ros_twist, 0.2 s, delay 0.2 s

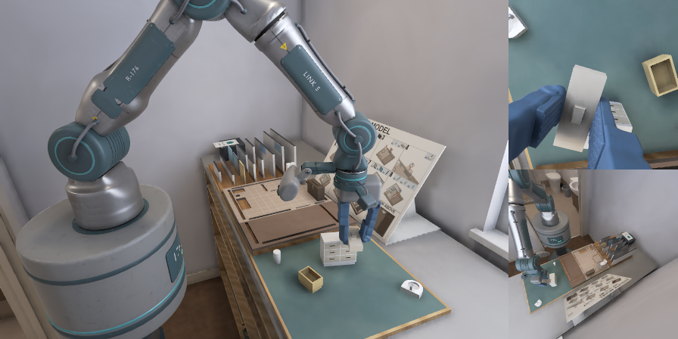R 581 -107 119, 0 0 -100, -98 21 0, 27. Base. Camera 345 -673 562, 6 91 -41, 99 -9 -7

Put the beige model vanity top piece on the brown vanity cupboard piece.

twist: {linear: {x: 0.005, y: 0.267, z: 0.012}, angular: {x: 0.00, y: 0.01, z: 0.31}}
gripper: {position: 0.019}
cmd_vel: {linear: {x: 0.000, y: 0.000}, angular: {z: 0.00}}
